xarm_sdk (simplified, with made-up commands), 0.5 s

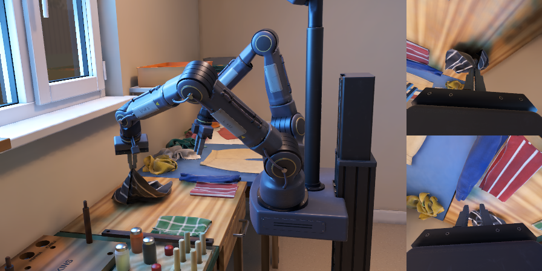R 429 -199 912, 26 0 -97, -55 82 -15, 25. L 585 108 940, 21 -41 -89, 89 46 0, 2. Base. Camera -9 1355 1353, 25 -94 -23, -97 -25 -4
right.set_servo_cartesian([429.0, -198.7, 911.7, -171.4, 12.2, -144.3])
right.set_gripper_position(192)
left.set_servo_cartesian([584.6, 108.4, 939.8, -179.7, 27.6, 117.6])
left.set_gripper_position(19)
base.move(0.0, 0.0, 0.0)

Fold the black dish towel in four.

right.set_servo_cartesian([429.1, -198.8, 911.6, -171.4, 12.2, -144.3])
left.set_servo_cartesian([582.6, 96.6, 1010.1, -180.9, 28.2, 108.5])
left.set_gripper_position(41)
base.move(-0.2, 0.0, 0.0)
